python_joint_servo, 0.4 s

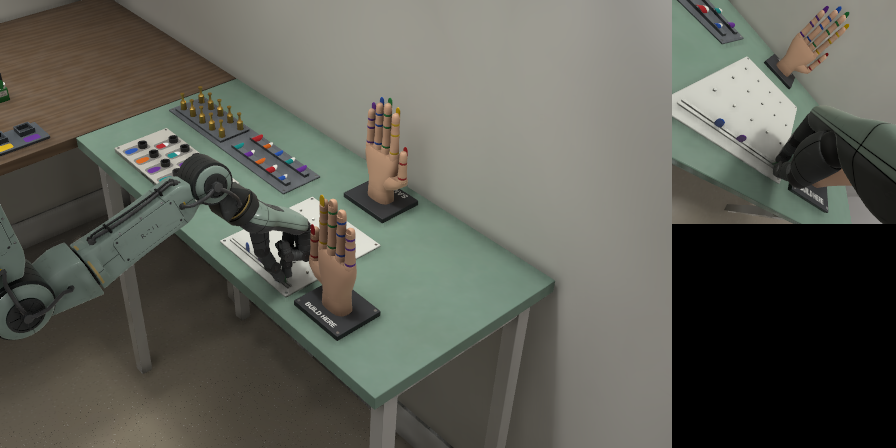R joints -15 1 106 -13 -71 1, 575 92 30, 3 -21 -98, 98 18 0, 0, tips 20 45 149, 22 62 150, 8 53 82, -13 49 74. Torso joints 650. Base. Camera 159 -1067 1066, 32 73 -60, 91 -41 0
arm.servo_j([-0.260, 0.019, 1.853, -0.229, -1.239, 0.015])
arm.gripper.move(0.000)
arm.move_thumb(0.020, 0.045, 0.149)
arm.move_index(0.022, 0.062, 0.150)
arm.move_middle(0.008, 0.053, 0.082)
arm.move_ring(-0.013, 0.049, 0.074)
torso.move(0.650)
base.move(0.000, 0.000, 0.000)

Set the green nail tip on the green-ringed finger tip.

arm.servo_j([-0.262, 0.026, 1.890, -0.229, -1.279, 0.006])
arm.move_thumb(0.021, 0.051, 0.147)
arm.move_index(0.022, 0.061, 0.149)
arm.move_ring(-0.013, 0.049, 0.073)
